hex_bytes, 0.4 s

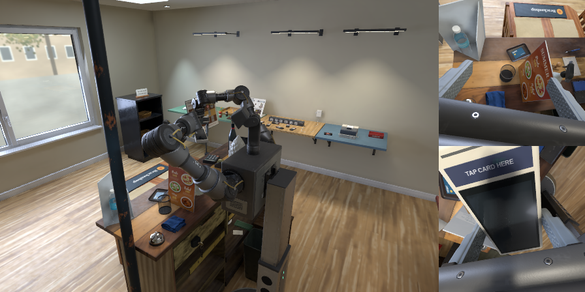R -126 573 1579, 3 99 -12, 98 0 21, 80. L -267 513 1217, -48 70 54, 75 0 66, 110. Base. Camera 1001, 0 38 92, 100 0 0

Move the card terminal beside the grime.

7F27ED7FD7FF8037F35DD7F57F37F88008008000007FF800747
